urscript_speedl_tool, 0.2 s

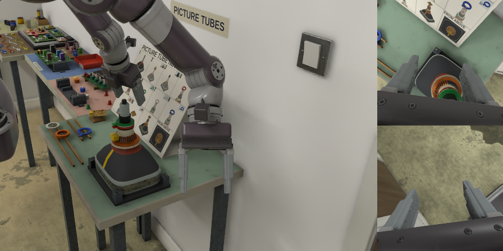R 48 443 595, 3 81 -59, -100 -1 -6, 74. L -157 450 1037, 16 90 41, 86 7 -50, 70. Base. Camera 690, 2 46 89, 100 -3 0

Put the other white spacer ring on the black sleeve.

speedl(in_tool([0.000, 0.000, 0.000, 0.00, 0.00, 0.00]), a=5) # right
rq_move(55) # right
speedl(in_tool([0.198, -0.086, 0.080, -0.07, -0.21, 0.28]), a=5) # left
rq_move(65) # left
set_base([0.000, 0.000, 0.00])
